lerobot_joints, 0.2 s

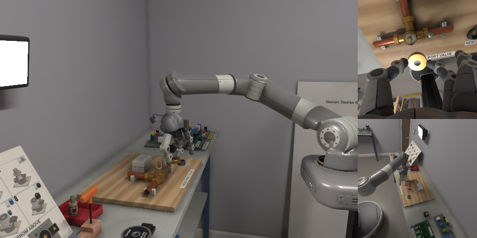R joints 51 71 93 90 146 -113 7, 644 -31 994, 0 0 -100, -34 -94 0, 45, tips 0 -35 176, 30 98 175, 0 33 177, -30 95 176. Torso joints 725. Base. Camera 443 1036 1379, 16 -96 -21, -99 -16 -1
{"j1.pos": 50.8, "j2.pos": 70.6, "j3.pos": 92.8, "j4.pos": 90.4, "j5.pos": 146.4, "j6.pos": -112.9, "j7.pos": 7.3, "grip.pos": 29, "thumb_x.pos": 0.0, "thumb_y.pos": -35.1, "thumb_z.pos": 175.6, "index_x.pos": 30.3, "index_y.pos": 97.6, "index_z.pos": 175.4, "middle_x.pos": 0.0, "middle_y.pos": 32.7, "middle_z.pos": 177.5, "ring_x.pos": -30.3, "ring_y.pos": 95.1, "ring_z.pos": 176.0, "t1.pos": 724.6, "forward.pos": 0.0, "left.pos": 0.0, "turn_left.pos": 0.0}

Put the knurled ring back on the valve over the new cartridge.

{"j1.pos": 48.9, "j2.pos": 70.3, "j3.pos": 91.9, "j4.pos": 87.2, "j5.pos": 146.8, "j6.pos": -113.3, "j7.pos": 6.9, "grip.pos": 20, "thumb_x.pos": 0.0, "thumb_y.pos": -20.7, "thumb_z.pos": 171.7, "index_x.pos": 30.3, "index_y.pos": 96.8, "index_z.pos": 175.8, "middle_x.pos": 0.0, "middle_y.pos": 13.1, "middle_z.pos": 171.7, "ring_x.pos": -30.3, "ring_y.pos": 94.8, "ring_z.pos": 176.1, "t1.pos": 724.6, "forward.pos": 0.0, "left.pos": 0.0, "turn_left.pos": 0.0}
